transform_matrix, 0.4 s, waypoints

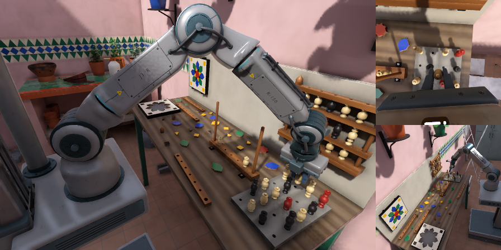R 608 -326 124, 34 2 -94, 5 -100 0, 21. Base. Camera 48 -505 564, 50 73 -48, 83 -56 1
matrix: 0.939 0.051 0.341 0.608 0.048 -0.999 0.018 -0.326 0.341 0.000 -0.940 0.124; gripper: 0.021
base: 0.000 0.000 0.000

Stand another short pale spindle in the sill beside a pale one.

matrix: 0.885 0.348 0.311 0.553 0.326 -0.938 0.121 -0.190 0.334 -0.006 -0.943 0.115; gripper: 0.000
